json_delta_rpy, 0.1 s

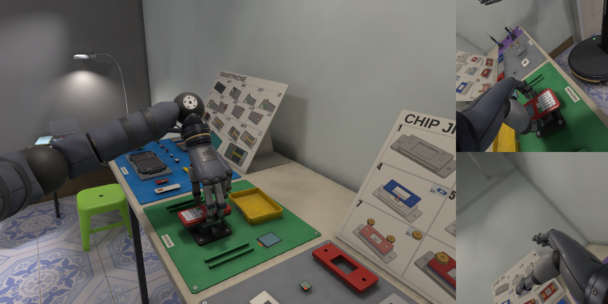R 531 -84 284, 52 85 9, 76 -51 41, 96, tips 15 -12 123, 21 106 124, 4 106 125, -13 107 122, -28 104 102. L 430 519 54, 0 0 -100, -24 97 0, 57, tips 15 -11 124, 24 -83 125, 6 -83 125, -10 -40 66, -21 -39 60. Camera 314 -10 406, 28 88 -38, 95 -30 1

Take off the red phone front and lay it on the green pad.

{}
